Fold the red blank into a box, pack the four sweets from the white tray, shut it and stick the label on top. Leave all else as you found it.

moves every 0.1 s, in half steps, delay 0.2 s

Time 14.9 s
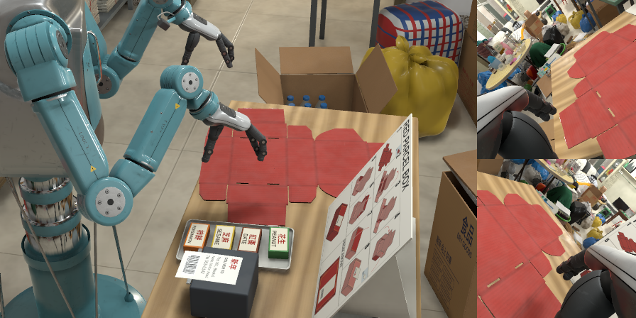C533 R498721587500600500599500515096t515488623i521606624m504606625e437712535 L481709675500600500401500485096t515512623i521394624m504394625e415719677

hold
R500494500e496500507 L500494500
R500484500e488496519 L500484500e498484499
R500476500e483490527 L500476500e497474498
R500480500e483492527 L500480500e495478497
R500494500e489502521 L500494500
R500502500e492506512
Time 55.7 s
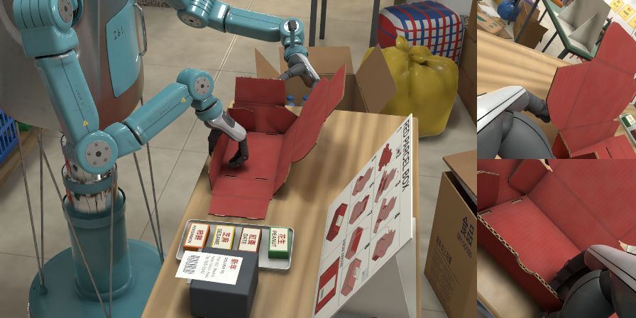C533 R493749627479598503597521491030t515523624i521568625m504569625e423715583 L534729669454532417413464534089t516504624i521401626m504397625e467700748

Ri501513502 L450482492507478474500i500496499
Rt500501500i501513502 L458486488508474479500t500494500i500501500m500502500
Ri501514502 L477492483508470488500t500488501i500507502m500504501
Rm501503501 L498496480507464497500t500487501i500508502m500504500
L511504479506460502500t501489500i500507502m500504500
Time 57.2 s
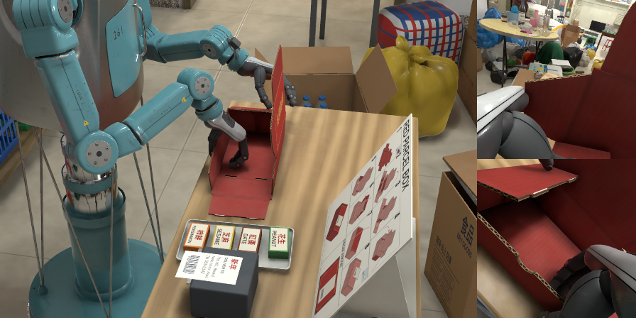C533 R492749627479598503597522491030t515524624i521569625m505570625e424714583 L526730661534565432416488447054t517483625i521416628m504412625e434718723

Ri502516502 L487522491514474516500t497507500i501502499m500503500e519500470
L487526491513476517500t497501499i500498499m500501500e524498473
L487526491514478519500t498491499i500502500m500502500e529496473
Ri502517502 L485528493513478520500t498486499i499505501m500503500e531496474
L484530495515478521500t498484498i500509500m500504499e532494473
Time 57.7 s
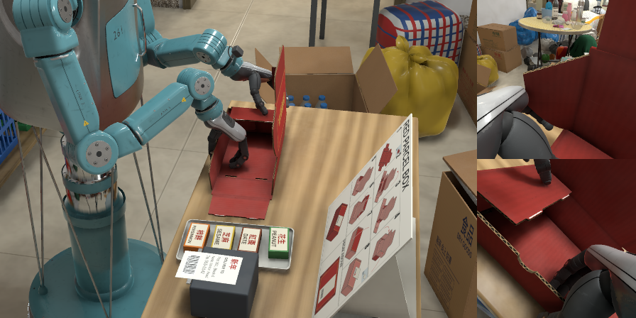C533 R492749627479598503597522491031t515523624i521569625m504570625e423715583 L523734661539576448434484426059t518487624i521412625m504414625e439718717

L487530499515478521500t498486498i500510500m500506500e524494466
Rm500503502 L487526501515478521500t497489498i500507499m500506500e516494460
L486526500513478520500t497498500i500500499m500502500e518494464
Ri501517502 L486524500513478517500t495508501i500502500m500501500e523492475
Ri501518502 L485522502509478515500t496507502i500499501m500501501e527492484
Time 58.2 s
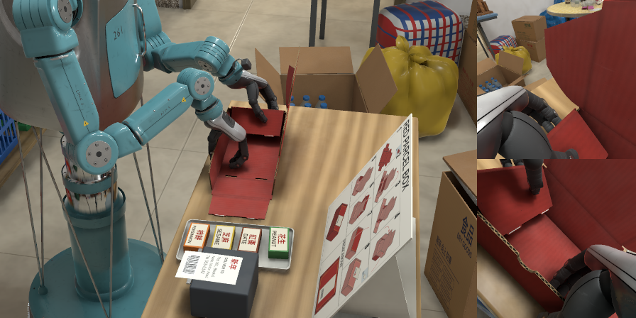C533 R492749626479598503597522491031t515523624i521569625m504570625e424715583 L518741661534587465454483413034t519472623i521424625m504421625e445716708

L489520502509480513500t497500500i500503500m500501500e527492491
L491518504507484512500t498491499i500505500m500502500e521492492
L493514503505486510500t499489498i500506499m500502499e514494492
Ri501518502 L493512503503488507500t499488498i500506499m500503500e510496495
L495508504503490507500t499492498m500502500e511496498
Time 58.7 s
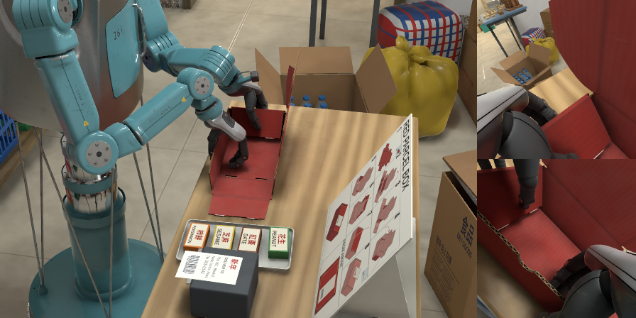C533 R492749627479598503597522491031t515523624i521569625m504570625e424715583 L515745662529593476470485406036t517475624i521427625m504423625e450714705

L498506506504492505500t498493498i500503499e511496498
Ri501519502m500502501 L500504504502492504500t498497499i500501500
L501504503502492504500t498496499
L502502504502494504500t499498500i500499501e494498487
L502502504502494504500t499497499i500501500
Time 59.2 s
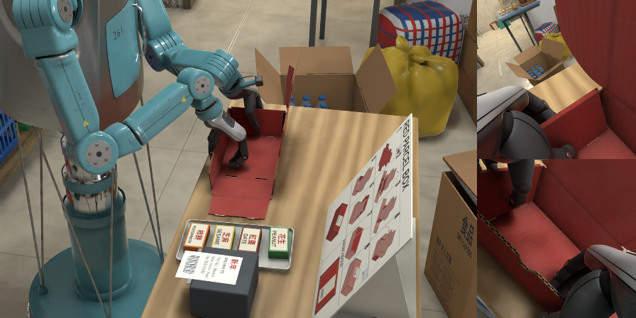C533 R492749627479598504597522491031t515523624i521569626m504570626e424715583 L513747663527594481480486403024t517468622i521432624m504425625e452714703

L502502504501494503500t499499500i500499500e488500485
Ri501520501 L502502504t499497499i500501499e489502488
L502502504502498501500t499496499m500501500e493502493
Rm501502500 Lt500491498i500506499m500506499
hold
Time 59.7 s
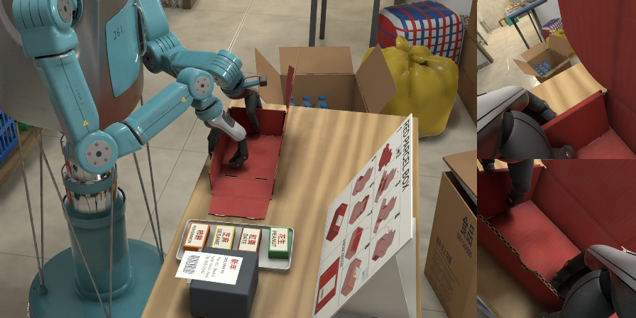C533 R492749627479598504597522491031t515523624i521569626m504570626e423715583 L513747664526595483484487402024t517468622i521433624m504425625e450714700

Ri502521500 Lt500492498
Lt499493498i500503500m500503500
Lt499493498i500503500m500503500
Rm499500501 Lt501485495i500508498m500505499
L501500503t503474487i499515494m500509497
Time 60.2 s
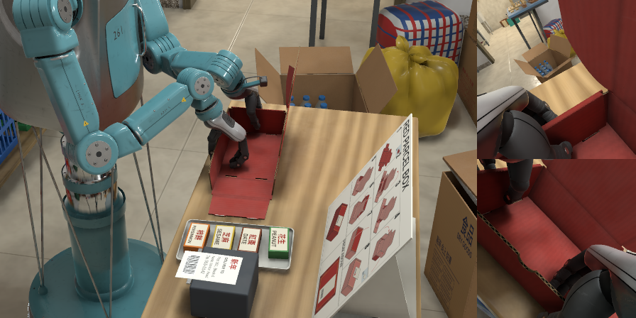C533 R492749627479598504597522491032t515523624i521570625m505571625e423715583 L513747664526595484484487402012t517463622i521439623m504432624e450713700

L502498504t503471484i499516493m500509497
Lt503469484i499519492m500509498
Ri501520502 L502496504i500520491e493500496
Lt504469483i500521491m500507498e493500493
L503494502
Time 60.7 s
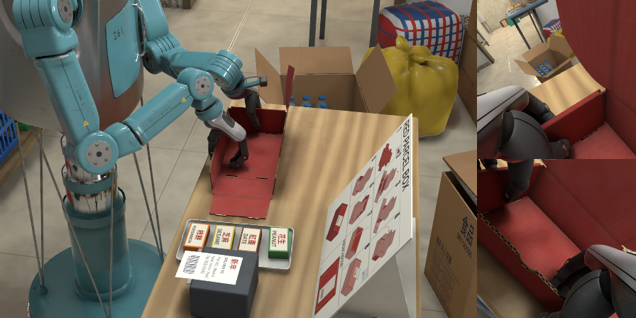C533 R492749627478598504597522491032t515523624i522570625m504570625e423715583 L513747664526595484484487402004t516459622i520441623m504440622e450713699

Rm500501501 Lt502468482
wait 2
L502500501500500500500
Ri500519502
hold
L503500499
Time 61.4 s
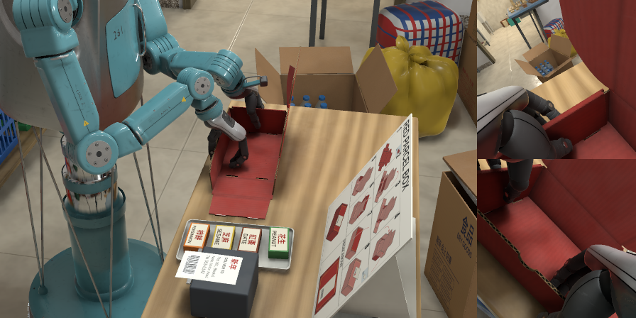C533 R492749627479598504597522492032t515523624i521570626m504570626e423714583 L513747664525596484485488402004t519460622i527442623m504440623e449713699

L503502499500500500500
hold
Ri501519501 Lt502467481i493521490m501506497
hold
Lt502468483
Rm501500500 Lt501484494i498510496m500503499
Lt501501500i502501500m499500500
Lt501501500i503500500m499499500
Rm500500499 Lt500501500i501499500m500499500
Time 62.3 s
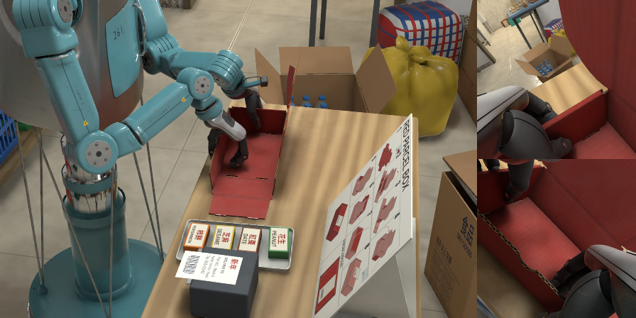C533 R492749627479598504597521492032t515523624i521570626m504570626e423715583 L513746664525595484485488402005t518460623i523441624m505440623e449713698

Ri501518501 Lt500501499i501498499m500498500
Lt500502499i501497499m500497500
Rm499500500 Lt498509500i500493501m500493501
Lt496511501i498493502m500495502
Lt496510502i496496502
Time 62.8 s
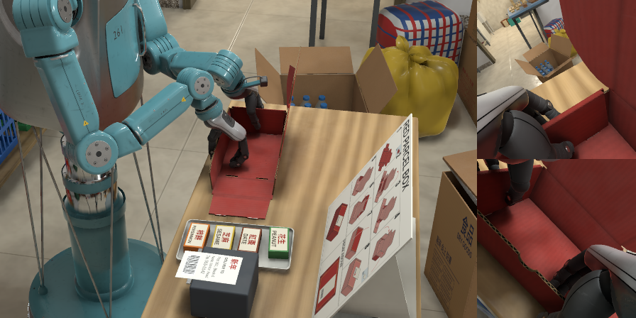C533 R492749627479598504597521491032t515523624i521570626m504570625e423715583 L513747664525595484485488402016t519467623i526437624m504435623e449713699

L502500501t496507501m500500501
Ri501518500 L502478501501510491500i497501500
L502446501501528479500t498501500
L499430502503540476500t499498500i499500500
L499436502507544478500t499499500i500501500
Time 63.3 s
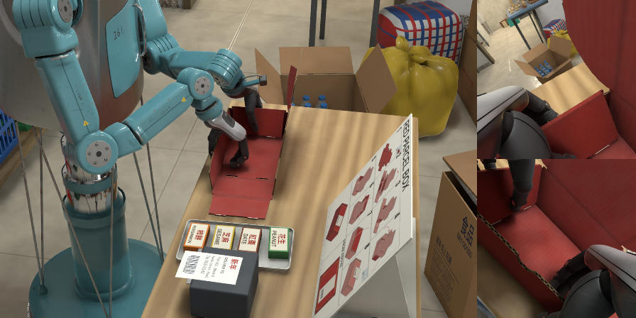C533 R492749627479598504597522491032t515523624i521570625m504570625e423715583 L513743664529594483479489403032t514480625i522433626m504433625e448714702

Ri501517502 L500456500510546488500t501496500e515502555
Rt501503500i500511502 L500476500514548497500t502490498i500506498m500502499e522498552
Rt501509499i500500501m500498500 L501488498517550504500i500505499e522494547
Rt501514497i500495500m500496499 L500494500517550506500t501494499e520494543
Rt501513496i500494499 L500496500517550506500t500497500i500502500m500502500
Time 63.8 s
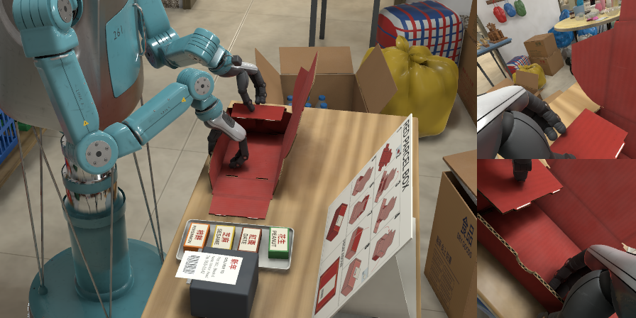C533 R492749627479598504597522491031t515524624i521570624m504570625e423715583 L513730664531592477440501420023t515473624i521437624m504434625e452715716

Rt500507498i500496500m500497500 L498498499517548506500t500497499i500502499m500502500
Rt500502500i500499501m500500501 L498498499514536504500t500496499i500503499m500503500
Rt500499501i500504502 L500498500508518503500t500496499i500503499m500503500
L501500498t500496500
Ri500504501m500501501 Lt499506502i500494502m500498501
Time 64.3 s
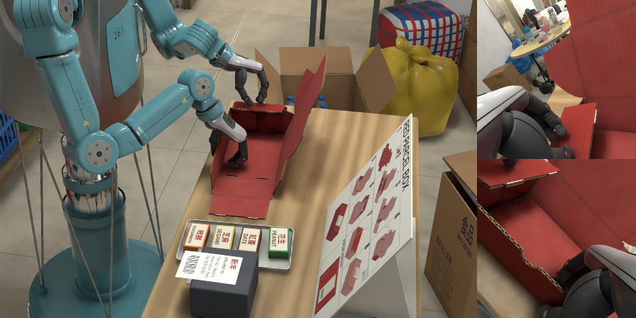C533 R493750627478598504597522491018t516532623i521564624m504565624e424715583 L512729665519596481414507449012t516466622i521441624m504437624e456713724

R500500500500500500500 L500500500500500500500t499508503m500497501
Lt499510503
L500502500t499508502
Lt499507501
hold
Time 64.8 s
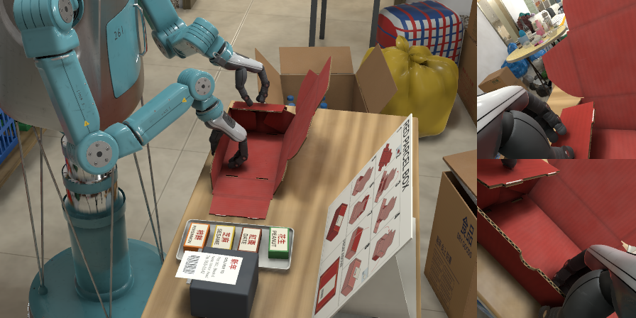C533 R493750627479598504597522491020t516531624i521566624m504565625e423715583 L512729664518597482414507450020t516470625i521436625m504436625e456713724

R500504500i500502501 L500504500502504501500
R497510501500500504500t500499500 L500502500513534506500
R494516498498500506500 L499500497524568511500
R491518499498500506500 L499500497527574510500t498502500
R491518499i500503501 L498500499522560510500e536474540
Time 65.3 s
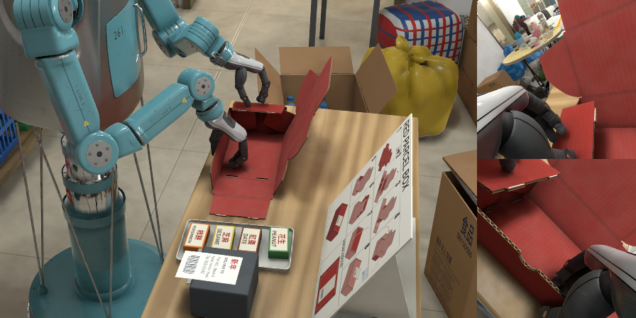C533 R493750627478597504597522491020t515530624i521566624m504565625e424714583 L512729664513598485406507465023t516473625i521435625m504436625e459711728

L497504498516546508500t498500500
L498508499513538506500
Rt500499501 L498508499510524504500t500499500
hold
Lt501498500
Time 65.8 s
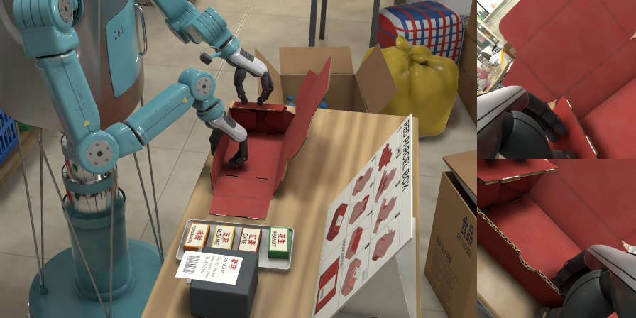C533 R493750627478598504597522491021t515530624i521565624m504565624e424715583 L511729665502600499401502513023t514473625i521435625m504436625e466706735

hold
L499510502
L500516500i500501500
L500524500501500503500
L500532500
L501540503
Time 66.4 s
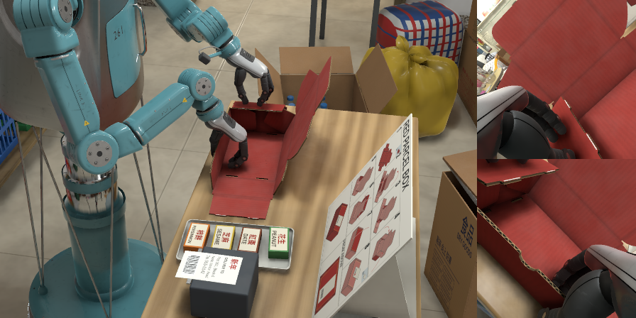C533 R493750627478598504597522491022t515528625i521566624m504565624e424715583 L511729664503600499401503516021t515472625i521436625m504436625e466706735

L500548504
L501556506t500499500
L502556508i500499500
Lt494500500
L505550515507498500500t491500500
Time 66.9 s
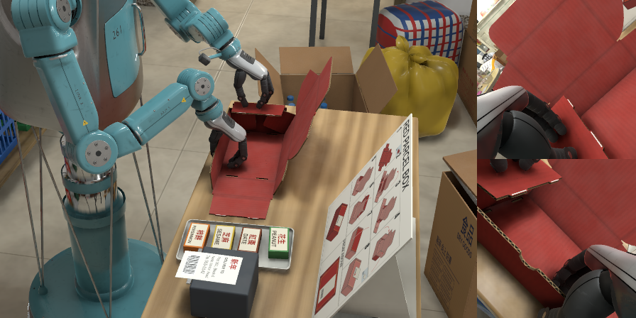C533 R492750627479598504597522491023t515528625i521567624m504565625e424714583 L510731662501600497401502517020t522471624i521436625m504436625e465706735

Lt489500501
Lt488499501i499498501
R504502500500500500500 L506504502500500500500t487499501
L506504502t485500501
Lt489501500i500498501
Rt500501500 Lt499500500
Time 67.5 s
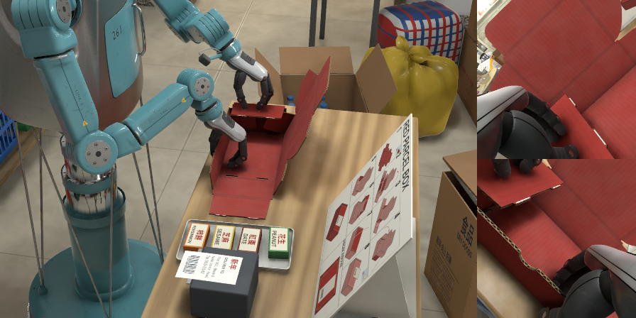C533 R493749627479598504597521491023t515528625i521566624m504565625e423715583 L511730662500600496401500517020t513470624i521436625m504436625e466706735

Lt502501500
Lt506501500
Lt507500500
R499500497498496496500 Lt507500500
R500498493496492488500 Li500498500
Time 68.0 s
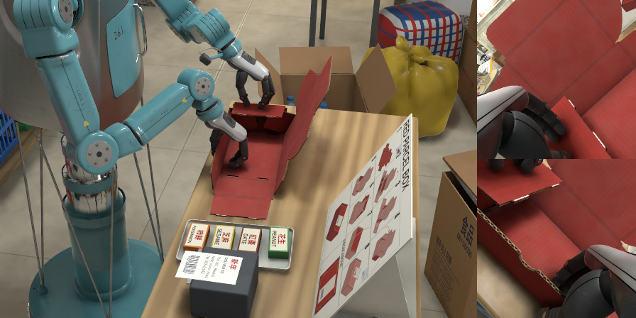C533 R493749627479598504597521491022t515529625i521567625m504565625e423715583 L511730662502600496402502517020t511471624i521436626m504436625e465706735

R504500493495494482500 Lt504500500
R508504495497496482500t500494500i500502501m500504501
R507514497499498487500t500493499i500502500 Li501499500
R505524496t500494499i500501500 L500504500t501504501i501497500m500497500
R501522498500500507500m500502500 L502486504502498501500t501511501i501490500m500491500
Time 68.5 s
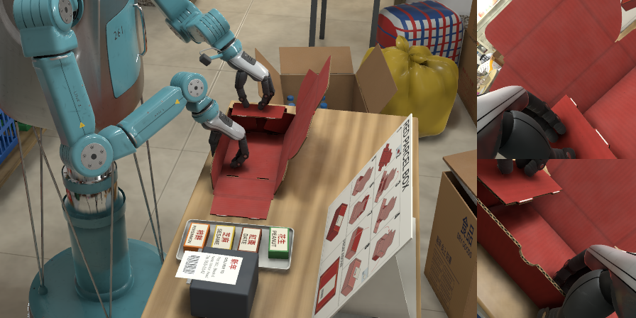C533 R495750625492600500600508495029t515524625i521568625m504568625e419715580 L511731662501600497402502518021t517470624i521434625m504436625e465706735

R499520497500500519500i500504501 L502464511504496500500t500507501i500497500m500497500
R501518498499500523500t500501500m500505501 L511454524506494499500t499509500i499496500m500494500
R498518499499500523500i500506502 L519458538t498509500i499493500m500491500
R497518498498500518500i500507503m500506502 L532474558502498501500t498513500i500487500m500486500
Rt500503501i500508503m500506502 L544492576t499515500i500484500m500484500
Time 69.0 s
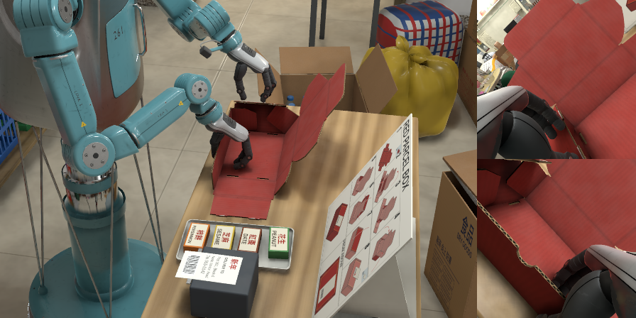C533 R496750625484599501599516495031t515521624i521566624m504567624e424714581 L512723666502600500401502515037t517480625i521427626m504428625e468704736

Ri500509503m500506502 L554508579491502506500t499516500i500483500m500483500e487470580
Rt500504500i500510502m500506502 L558518570477504509500t500513500i500487500m500486500e478470583
Ri501511502m500506502 L555526547464504512500m500492500
Rt500504500i501512502 L547532523453506515500
Rt500504500i501512502 L542532508447506516500
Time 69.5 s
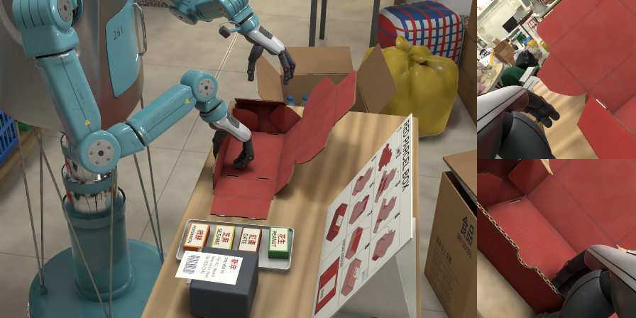C533 R496749625481598501598519495031t515522625i521566625m504569625e425714582 L524724684496599489401498517083t515502625i521404626m504404625e464698754

Rt500504499i501513502 L539534501445506515500
Ri501513502 L540536500445506515500
Ri501514502 L542538498447506516500
L542538498447506516500
Ri501515502 L540538497447506516500
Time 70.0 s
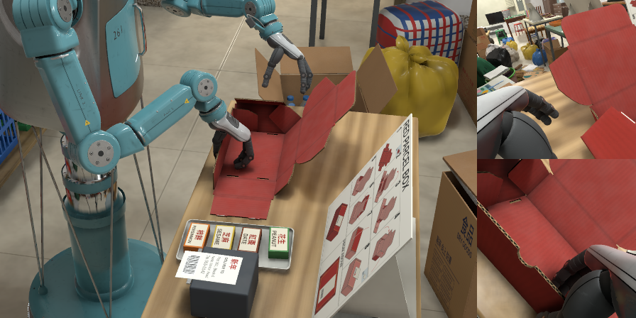C533 R496749625481598501598519495030t515523624i521567625m504570625e425714582 L534731684481582446403494525086t515504625i521402626m504403625e461698757

Rt499504499i501516502 L538538496447506516500
L537538495451506514500
Ri501517502m499505503 L525526494466502509500
L510512495486500503500
Ri501518502 L503504499
